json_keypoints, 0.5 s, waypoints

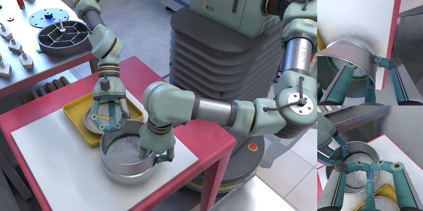R 610 45 839, 51 60 -62, 47 -80 -39, 0, tips 0 -9 133, 8 3 134, -4 2 133. L 559 157 779, 5 -12 -99, -37 92 -13, 0, tips 0 10 144, 5 -2 145, -4 -1 145. Base. Camera 861 498 1457, -48 -50 -72, -72 69 0
{"right": {"points": [549.6, -26.3, 913.1, 605.7, 53.4, 842.4, 615.0, 37.4, 834.7], "thumb": [0.0, -8.6, 133.4], "index": [7.8, 2.7, 133.6], "middle": [-4.0, 2.3, 132.8]}, "left": {"points": [553.6, 172.4, 898.3, 555.7, 166.7, 778.0, 563.2, 148.3, 780.7], "thumb": [0.0, 10.1, 144.2], "index": [4.7, -1.9, 145.2], "middle": [-4.4, -1.3, 145.0]}, "base": [0.0, 0.0, 0.000]}

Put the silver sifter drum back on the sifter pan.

{"right": {"points": [551.5, -25.4, 944.1, 607.8, 54.9, 874.2, 617.2, 38.9, 866.3], "thumb": [0.0, -6.0, 131.4], "index": [3.4, 1.7, 130.9], "middle": [-3.1, 0.6, 130.9]}, "left": {"points": [555.0, 174.5, 905.5, 547.8, 189.7, 782.1, 572.5, 128.7, 791.0], "thumb": [0.0, -18.9, 122.2], "index": [-32.3, 19.0, 103.3], "middle": [33.1, 18.2, 103.5]}}
